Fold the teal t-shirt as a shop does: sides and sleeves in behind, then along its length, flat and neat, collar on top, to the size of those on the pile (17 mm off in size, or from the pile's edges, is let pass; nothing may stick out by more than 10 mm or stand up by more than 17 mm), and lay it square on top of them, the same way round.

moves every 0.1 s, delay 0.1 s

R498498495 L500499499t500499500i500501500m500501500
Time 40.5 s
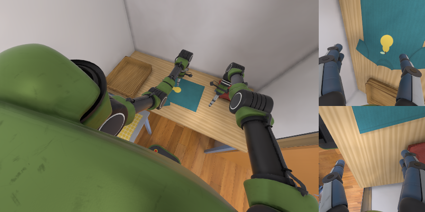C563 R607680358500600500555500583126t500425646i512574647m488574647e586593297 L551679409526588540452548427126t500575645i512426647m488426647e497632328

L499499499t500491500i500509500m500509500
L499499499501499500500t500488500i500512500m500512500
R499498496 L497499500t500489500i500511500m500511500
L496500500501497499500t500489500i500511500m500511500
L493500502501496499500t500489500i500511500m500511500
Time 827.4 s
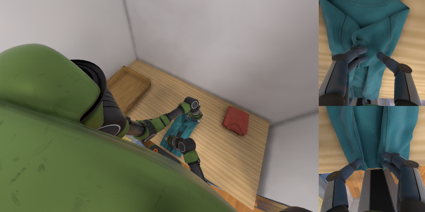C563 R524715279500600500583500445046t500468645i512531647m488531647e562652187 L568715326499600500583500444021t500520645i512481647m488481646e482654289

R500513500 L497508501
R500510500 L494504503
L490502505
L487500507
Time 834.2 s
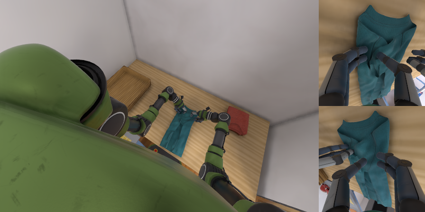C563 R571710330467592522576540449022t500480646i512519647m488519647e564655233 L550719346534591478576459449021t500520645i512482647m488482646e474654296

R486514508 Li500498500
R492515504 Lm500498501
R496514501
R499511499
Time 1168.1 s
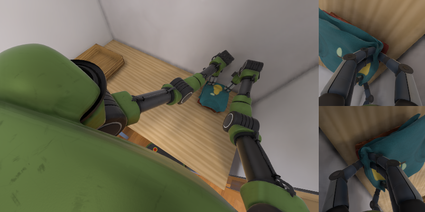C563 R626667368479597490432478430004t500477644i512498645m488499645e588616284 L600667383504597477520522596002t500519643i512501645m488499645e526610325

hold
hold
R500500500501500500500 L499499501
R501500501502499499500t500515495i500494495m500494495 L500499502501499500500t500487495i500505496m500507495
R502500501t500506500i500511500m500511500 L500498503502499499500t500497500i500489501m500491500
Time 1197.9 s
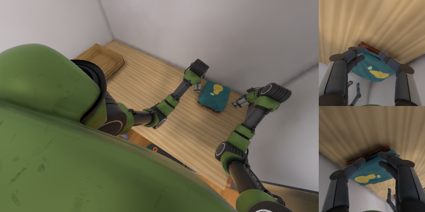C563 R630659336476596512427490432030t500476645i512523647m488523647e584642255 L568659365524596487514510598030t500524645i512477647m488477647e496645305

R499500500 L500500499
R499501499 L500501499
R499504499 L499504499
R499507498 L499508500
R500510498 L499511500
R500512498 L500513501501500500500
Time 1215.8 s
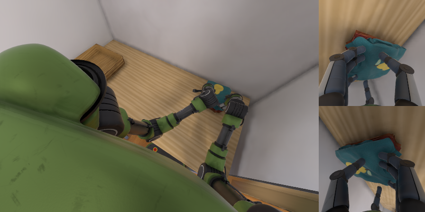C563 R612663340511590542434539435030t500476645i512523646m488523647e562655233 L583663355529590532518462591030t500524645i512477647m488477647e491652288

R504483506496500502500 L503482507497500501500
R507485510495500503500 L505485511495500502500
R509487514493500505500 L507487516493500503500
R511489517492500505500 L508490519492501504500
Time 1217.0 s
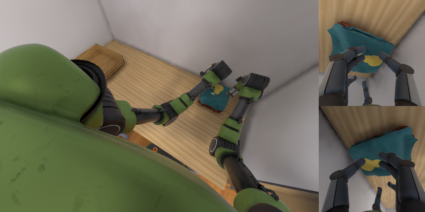C563 R622652355496598520430511429030t500476645i512523646m488523647e577641262 L591652371519598508522488597030t500524645i512477647m488477647e510637306

R512491518492501504500 L509492521492500503500
R512492517493501504500 L509492520492500503500
R510493515494500504500 L507493517494500503500
R508494511496500503500 L506494513495501502500
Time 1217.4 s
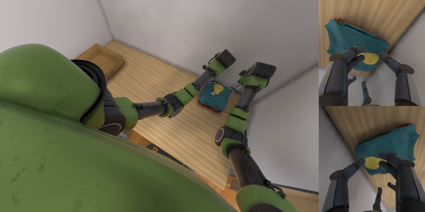C563 R627650361490599510430501429030t500476645i512523646m488523647e583631271 L595650379514599498522499598030t500524645i512477647m488477647e517628314

R505496507497500502500 L503496508497501502500
L501497504498500501500
R500498501
L499499500
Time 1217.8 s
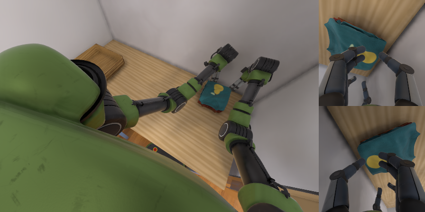C563 R628649363488599507430496429030t500476645i512523646m488523647e586626276 L596649381512599494523504597030t500524645i512477647m488477647e520622319

hold
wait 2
R499500499t500491500i500509500m500509500 Lt500508500i500491500m500492500
Rt500482500i500517500m500517500 L499500498t500517500i500483500m500483500
R498502498t500478500i500522500m500522500 L499502496500501500500t500524500i500476500m500476500
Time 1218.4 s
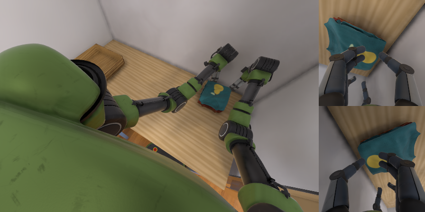C563 R629649364488599507430496429033t500474645i512525647m488525647e586626276 L596649382512599494523504597033t500526645i512476647m488475647e520622319

R497503497 L499504494500502500500t500522500i500477500m500478500
R495506495t500491500 L498506492500503499500
R494507495500499500500 L498507490500503499500
R494508494 L498507489500503499500
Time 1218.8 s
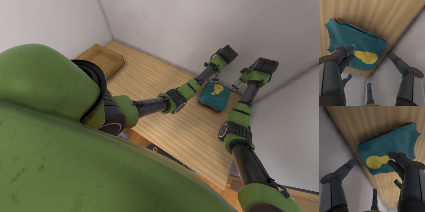C563 R628650363488599507430496429075t500453645i512545647m488545647e585627275 L596650380512599493524504597084t500551646i512450647m488451647e520623318

R494507494 L498507489500503500500
R494507494 L498508489500503500500
R494508495500499500500 L498507489500503500500
R494508495 L498508489500504500500
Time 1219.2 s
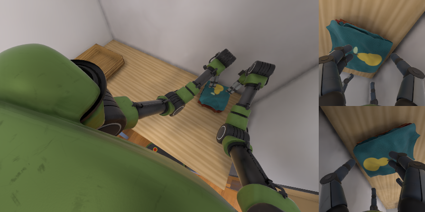C563 R626653361488599507430496428077t500452645i512546647m488546647e583630273 L596653376512599493528503596088t500553646i512448647m488448647e518627315

R494508495 L498508489
R494508494 L499508490501503499500
R494508494501499499500 L499508490501503499500
R495508494 L498508489500504500500
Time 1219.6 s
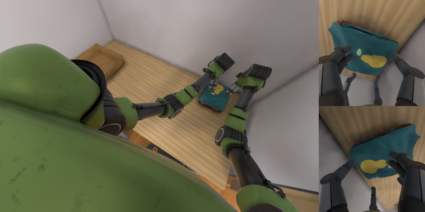C563 R624656360488599506431496428077t500452645i512546647m488546647e582632271 L595656373512599493532503595088t500553646i512448647m488448647e516629313

R495507495 L498507490500504500500
R495507495 L498507490500503500500
R495505496 L499507492500502500500
R496503497500499500500 L499504494
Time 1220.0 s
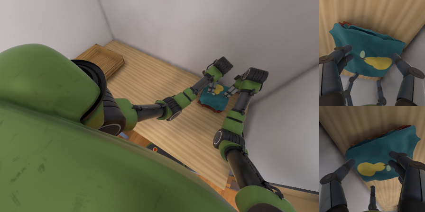C563 R623659358488599507431497427077t500452645i512546647m488546647e581634269 L595659370512599493536503593088t500553646i512448647m488448647e515632311

R497502498 L499502496500501500500
R499502499
R499502499 L499501499
R499504499 L499503500
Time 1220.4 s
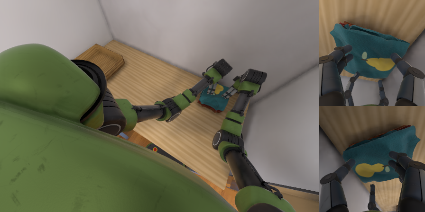C563 R622660358488599507432497427077t500452645i512546647m488546647e580635268 L595660368512599492537503593088t500553646i512448647m488448647e514633310

R499505499 L499506500
R499507499 L499508499
R499507499 L499508499
R499508499 L499508499
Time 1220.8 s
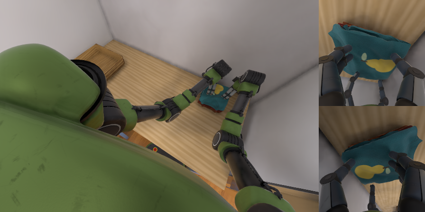C563 R622662357488599507432497427077t500452645i512546647m488546647e580636268 L595662368512599492537503593088t500553646i512448647m488448647e514633310

R499508499 L499508499
R499508499 L499508499
R499508500 L499508499501500499500
R499508500 L499508500
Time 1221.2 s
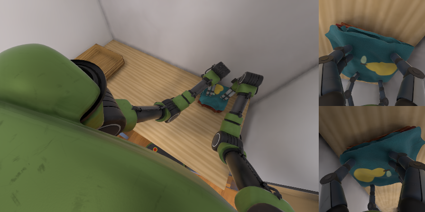C563 R622665357488599507432497427077t500452645i512546647m488546647e580636267 L595665368512599492537503593088t500553646i512448647m488448647e513634310

R499508500 L499507499
R499506499 L499505500
L499503499
R500502499 L499502500
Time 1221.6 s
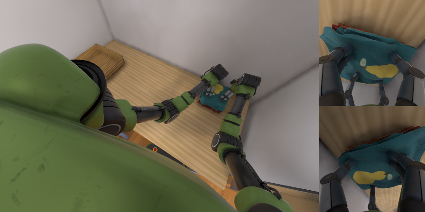C563 R622668358488599507432497427077t500452645i512546647m488547647e579637266 L595668368512599493537502593088t500553646i512448647m488448647e512635309

hold
Ri500501500 Lt500501500
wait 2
R499501499 L500500499
Rm500501500 L500501499
R498502499501501500500 L500502499
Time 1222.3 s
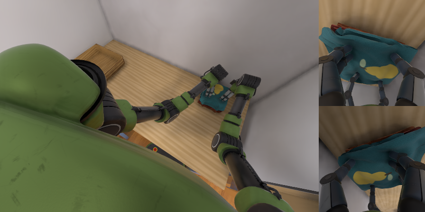C563 R622668358488599507432497427078t500452645i512547646m488547647e580637266 L595668369512599493537502593089t500554646i512447647m488448647e512635309

L499502499
R498502499500500500500
L499501499500499501500
R498501499 L498501498
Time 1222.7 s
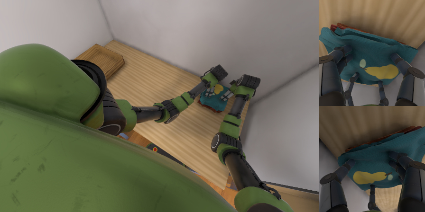C563 R622669358489599508432498427078t500452645i512547646m488547647e579637266 L595669369512599493537502593089t500554646i512447647m488448647e512635309

R497501498500499500500
L497501497500499500500
R497501498 L497501497
R497501498499499500500t500501501i500501501 L497501497499498500500
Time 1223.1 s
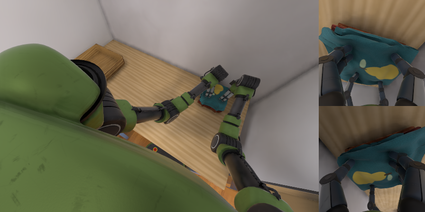C563 R622668357489599508432499426079t500451645i512546646m488547647e579638265 L595669368512599494536502593089t500554645i512448647m488448647e512635309

R496501497499498501500 L497500497t500499500
R496501497m500500499 L497500497
R496502497t500501500i500501500m500499500 L496500497500499500500t500498500
R497502498500499500500t500505500i500497500m500497500
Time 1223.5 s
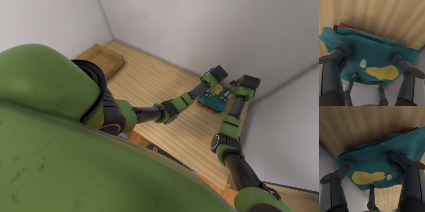C563 R621668357488599508433498425079t500450646i512546647m488547646e579638265 L594669367512599493535502594089t500555645i512448647m488448647e512636308

R497502498t500509499i500495499m500494500 L498500498500499500500
Ri500495499 Lt500498500
Rm500496500
Rt500505500i500496500m500496500 Li500498499
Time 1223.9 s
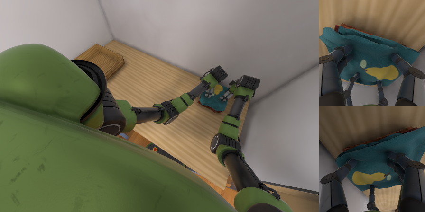C563 R621669356489599508434498425068t500456645i512541646m488541646e578639265 L594669367512599493534502594088t500554645i512448647m488448647e511636308

hold
Rt500503500
Li500498500
Rt500502500
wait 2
Rt500501500m500499500 Lt500499501
Li500499501
hold
Rt500501500i500499500m500500501 L498501499
R499501499499499501500t500498501i500503501m500503501 L498501499501500500500
Rt500495500i500506500m500507500 Li500498500
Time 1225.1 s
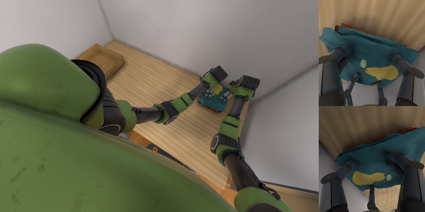C563 R621669356489599508434498425067t500457645i512540646m488540647e578639265 L594669367512599493534502594089t500554646i512448647m488448647e511636308

Rt500495500i500507500m500507499
Rt500495500i500507500m500507499
Rt500495501i500507500m500505500 Lt500498500
Rm500502500
